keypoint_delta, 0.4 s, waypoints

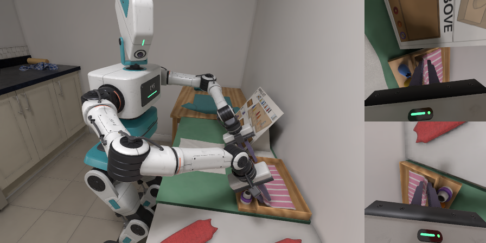R 322 534 483, 59 79 15, -80 59 10, 15. L 351 534 700, 56 81 -18, 80 -59 -10, 15. Base. Camera 577, 2 45 89, 100 -5 0

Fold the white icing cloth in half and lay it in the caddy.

R459428510468526503462515504 L459427509466527503460516503 B500500500
